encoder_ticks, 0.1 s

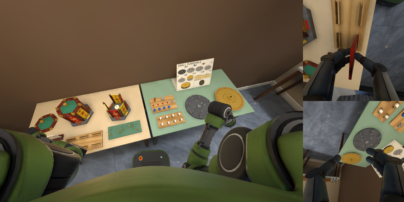R joints 28 -15 139 -47 -106 -85, 315 -451 1160, 30 -30 -91, 70 71 0, 61, tips 0 -40 145, 12 38 147, -12 38 147. L joints 68 21 66 -29 -104 -62, 225 690 956, 10 2 -99, -98 -16 -11, 1, tips 0 9 145, 12 -9 147, -12 -9 146. Torso joints 834. Base. Head -3 60. Camera 98 -1 1823, 50 -3 -87, -5 -100 0
2368,1875,3628,1508,842,1077,61,0,-40,145,12,38,147,-12,38,147,2824,2291,2797,1713,861,1343,1,0,9,145,12,-9,147,-12,-9,146,834,0,0,2048,2013,2732

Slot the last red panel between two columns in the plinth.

2368,1875,3627,1508,842,1077,61,0,-40,145,12,39,147,-12,39,147,2780,2267,2897,1690,819,1260,0,0,-2,140,12,-1,144,-12,0,143,834,0,0,2048,2013,2732
